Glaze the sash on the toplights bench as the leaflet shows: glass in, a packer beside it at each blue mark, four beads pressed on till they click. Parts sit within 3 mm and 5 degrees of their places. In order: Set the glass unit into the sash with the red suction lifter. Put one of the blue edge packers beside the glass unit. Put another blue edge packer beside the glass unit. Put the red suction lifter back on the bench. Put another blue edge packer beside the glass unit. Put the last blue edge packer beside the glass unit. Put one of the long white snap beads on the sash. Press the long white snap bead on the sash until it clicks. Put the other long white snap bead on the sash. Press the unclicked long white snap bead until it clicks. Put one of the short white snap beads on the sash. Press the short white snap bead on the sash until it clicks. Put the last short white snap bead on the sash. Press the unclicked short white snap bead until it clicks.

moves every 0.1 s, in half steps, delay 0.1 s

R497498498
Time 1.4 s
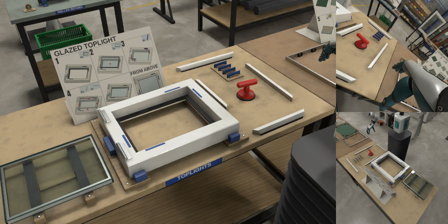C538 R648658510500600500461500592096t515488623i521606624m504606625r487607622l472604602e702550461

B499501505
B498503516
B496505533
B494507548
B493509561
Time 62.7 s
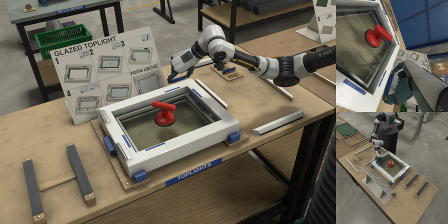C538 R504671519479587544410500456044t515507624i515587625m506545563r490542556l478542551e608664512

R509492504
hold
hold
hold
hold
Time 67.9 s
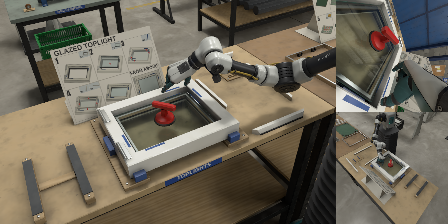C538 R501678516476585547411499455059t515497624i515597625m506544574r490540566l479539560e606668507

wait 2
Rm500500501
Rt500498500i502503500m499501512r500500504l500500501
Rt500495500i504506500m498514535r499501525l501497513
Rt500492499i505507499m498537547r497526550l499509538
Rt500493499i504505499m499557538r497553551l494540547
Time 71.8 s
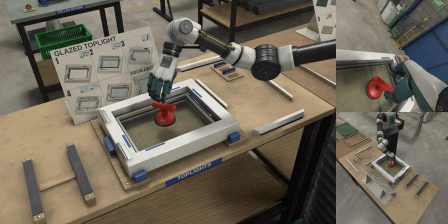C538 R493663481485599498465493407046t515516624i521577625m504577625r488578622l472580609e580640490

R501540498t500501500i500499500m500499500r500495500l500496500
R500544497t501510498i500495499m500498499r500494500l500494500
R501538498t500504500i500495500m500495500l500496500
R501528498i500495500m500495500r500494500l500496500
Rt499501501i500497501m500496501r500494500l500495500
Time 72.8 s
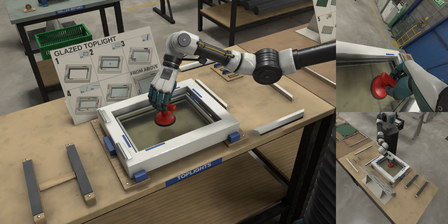C538 R492674481485599498465493407022t515528624i521564626m504564625r487563622l472565609e581644490

Rt501511497i500493498m500497499r500497499
Rt503527489i499484494m500493496r500496499
Rt505540480i499476490m500489494r501494498
Rt505540479i499476489m500488494r501493498
Ri499474489m501486494l500498500
R506496502497502500500
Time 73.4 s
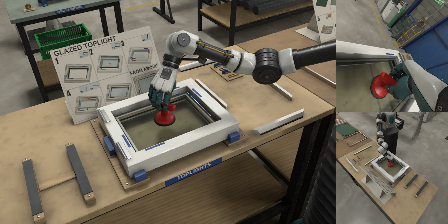C538 R492674481485599498465493407016t516532624i522563626m504562625r488562622l472559609e581644490

R508496510492502504500
R511496520488502506500r501492497
R513496526485502507500
R515496530484502506500
R516496533483502507500t506537481i502472488m500484493
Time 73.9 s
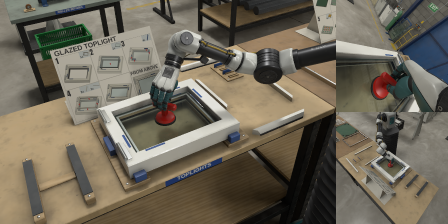C538 R493674482481598491465485407016t515534623i517564626m504564626r487564622l472558609e584646495

R519496535483502507500
R520496538485502507500t506536480i501472488m501484493r501491497
R523498540487502505500
R524498543487502505500
R527496545488502504500t505532482r500489496
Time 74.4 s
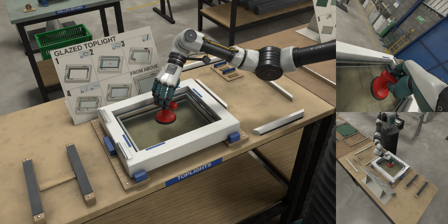C538 R494674485475594477468470410015t516538622i524568627m504568627r488569623l472558609e588649504

R527496548491502503500
R526496547493504503500t504530483r501488496
Rt504532482i495468488m500481493r501491497
Rt503535480i495472489m500485494r501495499
hold
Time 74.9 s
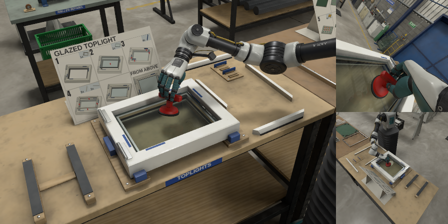C538 R498672494470590469468460414016t516536623i523567627m505566627r488566622l472557609e594649512

hold
R502486497502498497500
R510464502501494498500
R535444510504484501500
R564440520509476501500
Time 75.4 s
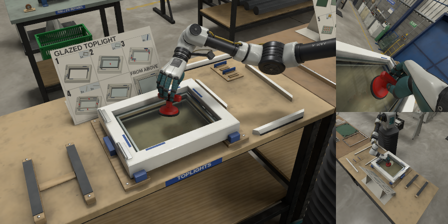C538 R497671493473591469468461413016t516536623i526566626m505566627r488567623l472557609e592648511

R585452528512468501500
R595466535513464499500
R599478537513460499500t505537479i494474490r500494498
R599486537511460498500
R599492537510460500500
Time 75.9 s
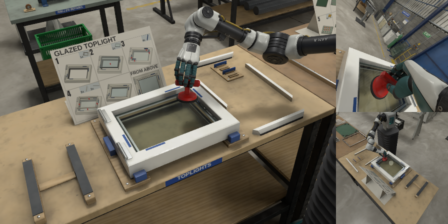C538 R516661500480594472492470405016t516536623i525566627m505566627r488567623l472557609e600644523

R600494538510460500500t505538478
R600498538508460499500
R599504537508460499500
R597524536507460497500
R594542533507462497500
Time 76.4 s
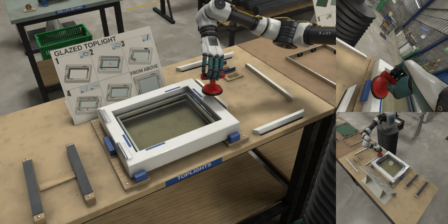C538 R540662510489596475524478405016t517536623i523567627m504566627r488566622l472557609e613637538

R583556531505466496500
R572558526504472498500
R555550519503478500500
R541534514503484500500t504538477m500486495r500497499
R523516506
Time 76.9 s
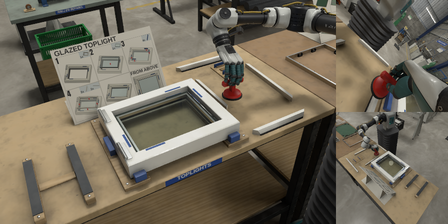C538 R559675517496597477548482414016t517536623i523567627m504566627r488566622l472557609e624625546

hold
R504496498
hold
hold
B500500495
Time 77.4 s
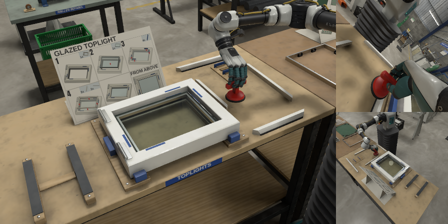C538 R561677518497597478551482416015t517536622i523567627m504566627r487566622l472557609e625623547

B501501481
B502502463
B502502450
Rt503538477m501486495 B502502449
B501502459
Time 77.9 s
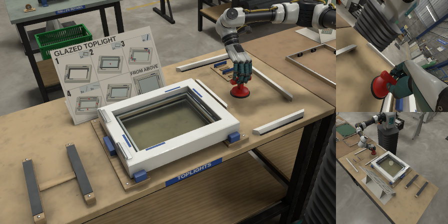C538 R569677527496597478543482412015t517536622i523567627m504566627r487566622l472557609e635623550

B501501478
hold
hold
hold
hold
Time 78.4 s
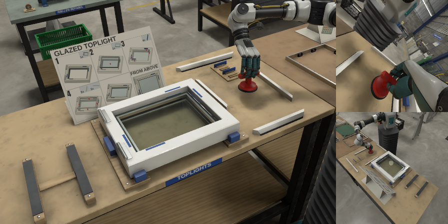C538 R577677534494597478536482409015t516536622i523567627m504566627r487567622l472557609e644623552

Ri497473490r500497500
hold
Rt504539476
Rr500495499
hold
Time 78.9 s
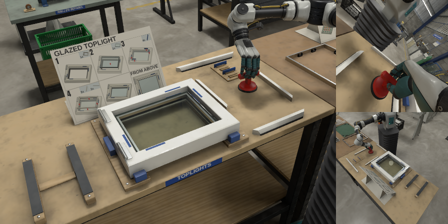C538 R577677534494597479536482409015t516537622i522567627m504567627r487567623l472557609e644623552

hold
R503514500
R502532504502502501500
R501546506503502502500
R501544506503502502500
R502536501
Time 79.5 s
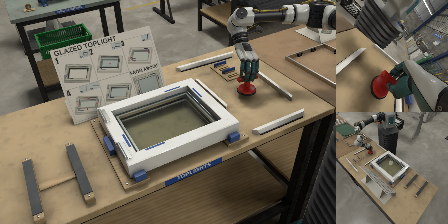C538 R577683535493598479536483408015t516537622i522567627m504567627r487567623l472557609e644627551

R501524498
R502510497
Rt502530484i498479493m500489496r500496499
R502500497t500511496i499493498m500496499r500499500
R501500498t500499500i500501500m500501500r500501500l500501500
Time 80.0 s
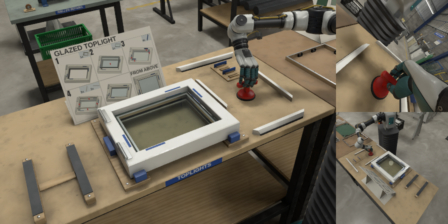C538 R577689535492598480535484408015t515537622i522567627m504567627r487567623l472557609e644632550

Rt500497500i501503500m501503500r500504500l500504500
Rt500495500i501505500m501505500r500505500l500506500
Rt500483501i500512498m500512498r501511499l500520500
Rt500482502i499509499m500509498r501508499
Rt500487502i498504499m500505498r501505499
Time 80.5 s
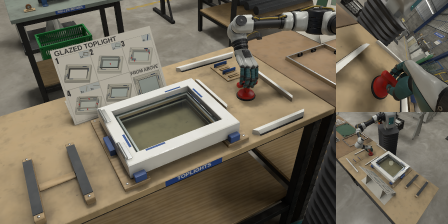C538 R577689536492598480535484408029t515530623i523574627m505573627r487573623l472565610e644632550

Rt500495501i499498500m500499499r500500499l501505499
hold
hold
hold
R503476500
R503458502
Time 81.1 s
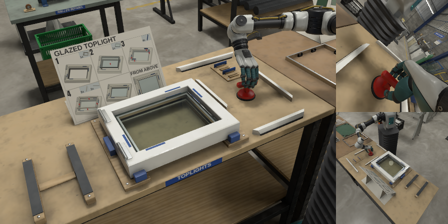C538 R577689535492598480535484408045t515517624i521577626m504577625r487577622l473579609e644632550

R503448502
R504456501
R503472500
hold
R502496497
